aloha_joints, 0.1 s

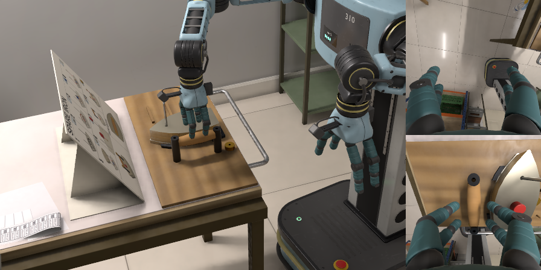R joints 93 22 -97 79 -86 84 -23, 526 -72 113, 0 1 -100, -17 -98 0, 46, tips 19 -31 131, 19 31 131, -19 31 131, -19 -31 131. L joints 149 76 -130 102 106 -105 113, 412 410 277, 0 0 -100, 0 -100 0, 112, tips 19 66 131, 19 -66 131, -19 -66 131, -19 66 131. Torso joints 581. Base. Camera 1033 1129 1057, -32 -73 -60, -90 44 -6
[2.598, 1.332, -2.267, 1.775, 1.844, -1.832, 1.969, 1.00, 0.019, 0.066, 0.131, 0.019, -0.066, 0.131, -0.019, -0.066, 0.131, -0.019, 0.066, 0.131, 1.631, 0.382, -1.700, 1.380, -1.493, 1.470, -0.406, 0.41, 0.019, -0.031, 0.131, 0.019, 0.031, 0.131, -0.019, 0.031, 0.131, -0.019, -0.031, 0.131, 0.581, 0.000, 0.000, 0.000]

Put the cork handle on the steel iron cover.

[2.598, 1.332, -2.267, 1.775, 1.844, -1.832, 1.969, 1.00, 0.019, 0.066, 0.131, 0.019, -0.066, 0.131, -0.019, -0.066, 0.131, -0.019, 0.066, 0.131, 1.585, 0.380, -1.724, 1.376, -1.526, 1.421, -0.406, 0.41, 0.019, -0.031, 0.131, 0.019, 0.031, 0.131, -0.019, 0.031, 0.131, -0.019, -0.031, 0.131, 0.581, 0.000, 0.000, 0.000]
